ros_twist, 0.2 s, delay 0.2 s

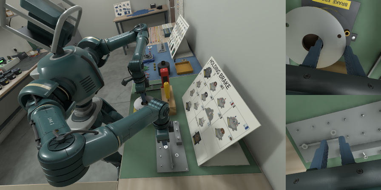R 458 -194 71, 0 1 -100, -12 99 1, 23. L 336 64 100, 0 0 -100, -10 99 0, 45. Base. Camera 525 -527 637, -24 73 -64, 97 14 -20

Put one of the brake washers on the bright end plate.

right_twist: {linear: {x: 0.000, y: 0.000, z: 0.000}, angular: {x: 0.00, y: 0.00, z: 0.00}}
right_gripper: {position: 0.023}
left_twist: {linear: {x: -0.004, y: 0.012, z: -0.041}, angular: {x: 0.00, y: 0.00, z: 0.00}}
left_gripper: {position: 0.035}
cmd_vel: {linear: {x: 0.000, y: 0.000}, angular: {z: 0.00}}
